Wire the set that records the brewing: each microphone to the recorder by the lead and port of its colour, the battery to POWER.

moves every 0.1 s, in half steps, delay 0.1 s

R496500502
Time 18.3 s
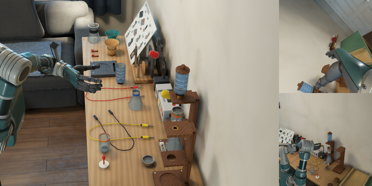C537 R465725582599502513513499401096t515488623i521606624m504606625r487607622l472604602e398689533

R496496502
R498486501e500488500
R499474503e501474502
R497464504e503462501
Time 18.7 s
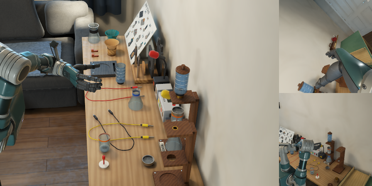C537 R465723581599502513513499401096t515488623i521606624m504606625r487607622l472604602e398688533

R496456502e502458499
R498446501e497456495
R498448501e496458496
R496456502e500460500
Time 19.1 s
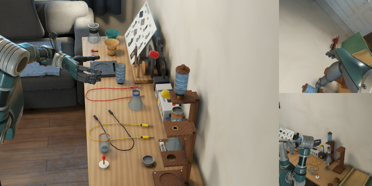C537 R465713582599502513513499401096t515488623i521606624m504606625r487607622l472604602e398679533

R496460502e501458502
R497460504e501458502
R496458502e500458500
R496456502e500458500
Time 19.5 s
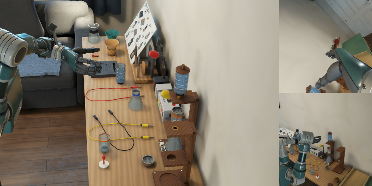C537 R465704582599503513513499401096t515488623i521606624m504606625r487607622l472604602e398670533

R498456501e500458500
R498458501e503458501
R498456501e503458501
R497456504e500458500
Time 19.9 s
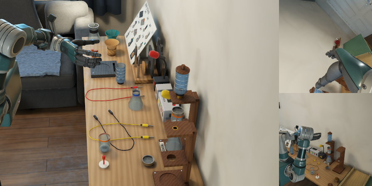C537 R465695581599502513513499401096t515488623i521606624m504606625r487607622l472604602e398661533

R497460504e501460502
R496462502e501460502
R496460502e501458502
R496462502e504458503
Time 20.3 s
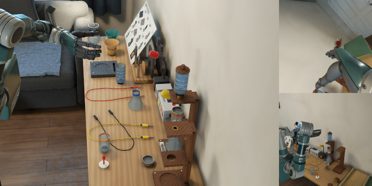C537 R465686582599502513513499401096t515488623i521606624m504606625r487607622l472604602e398652533

R496472502e505462506
R498486501e504478504
R499496503
hold
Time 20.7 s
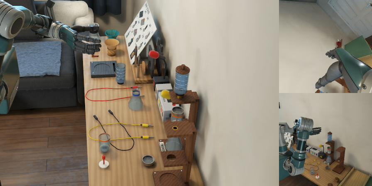C537 R465682582599502513513499401096t515488623i521606624m504606625r487607622l472604602e399645533

hold
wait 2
R496500502
R499506503504498503500
R504514503508498507500
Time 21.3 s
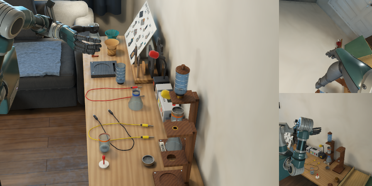C537 R465682582599503513513499401096t515488623i521606624m504606625r487607622l472604602e399645533

R507522501512496510500
R510530502517496512500
R508540503521494516500
R509548505525494519500
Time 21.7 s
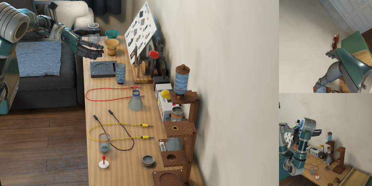C537 R467688582598509516515511402096t515488623i521606624m504606625r487607622l472604602e402646531

R509554505529494522500
R509560505533496526500
R507566505539496530500
R503572510543498532500
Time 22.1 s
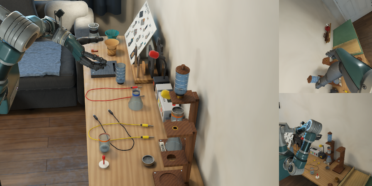C537 R470700583595521524515536408096t515488623i521606624m504606625r487607622l472604602e411651525

R499576512546500535500
R493578512550504538500e559556448
R488580512552506541500e559566444
R485580514555510544500e557572443
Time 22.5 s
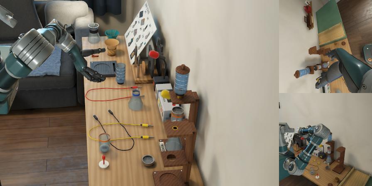C537 R470718585587536533500568427096t515488623i521606624m504606625r487607622l472604602e423660515

R479576517559516547500e551578441
R473572518559520551500e548584439
R469566518560524553500e541592438
R468560516561530555500e533598435
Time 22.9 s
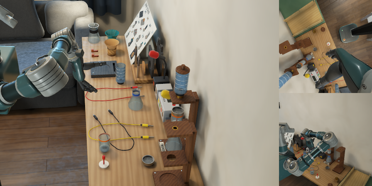C537 R465735589576550541464586464096t515488623i521606624m504606625r487607622l472604602e434676503

R469554513561534559500e523604433
R470546511558538563500e514610433
R470540508556542564500e501610435
R474532506553546567500e490610436
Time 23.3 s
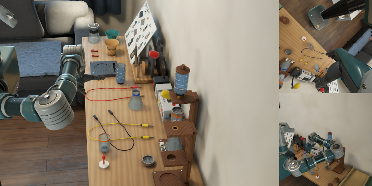C537 R458746591563562547426565514096t515488623i521606624m504606625r487607622l472604602e439698490

R480526501552548568500e479612435
R489522492550550569500e465608435
R495520485546554571500e454598438
R503518479543554573500e446592444
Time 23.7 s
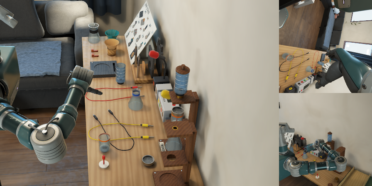C537 R455752590547572552420509559096t515488623i521606624m504606625r487607622l472604602e435721477

R509518473541554574500e438584446
R516520465538556573500e430572448
R521524456535556572500e421564448
R524528448535556570500e417550454
